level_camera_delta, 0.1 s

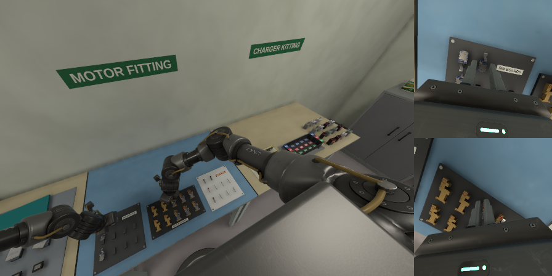R -205 763 304, -22 97 8, 32 0 95, 6. L -467 770 187, -13 95 28, 90 0 44, 28. Base. Camera 796, 0 71 71, 100 0 0

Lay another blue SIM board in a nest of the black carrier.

R500502500500500500501 L500504500500500500500 B500500500
